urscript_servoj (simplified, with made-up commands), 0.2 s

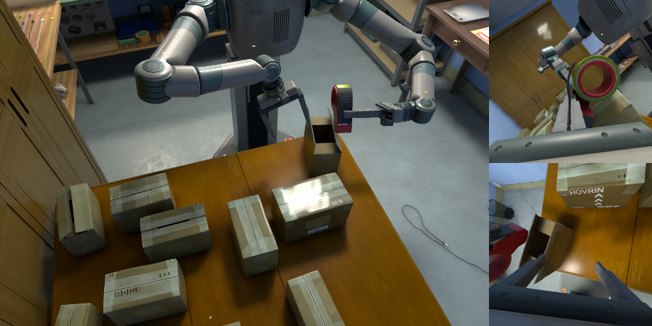R joints 96 33 -101 133 -102 65 -75, 454 -30 193, 10 31 -94, -3 -95 -32, 122. L joints 43 53 -53 96 -26 71 -123, 506 156 244, -26 -97 0, -82 22 -52, 3. Torso joints 704. Base. Camera 1297 -395 1085, -63 14 -77, 27 96 -4
right: servoj([1.6711, 0.5731, -1.7543, 2.3180, -1.7739, 1.1260, -1.3053])
right: rq_move(12)
left: servoj([0.7453, 0.9263, -0.9243, 1.6673, -0.4592, 1.2451, -2.1409])
left: rq_move(249)
set_torso([0.704])
set_base([0.000, 0.000, 0.0000])

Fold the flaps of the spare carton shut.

right: servoj([1.6252, 0.6000, -1.7692, 2.3136, -1.7945, 1.1334, -1.1346])
left: servoj([0.7419, 0.9241, -0.9253, 1.6623, -0.4583, 1.2477, -2.1442])
left: rq_move(255)
set_torso([0.706])
set_base([0.000, 0.000, 0.0003])
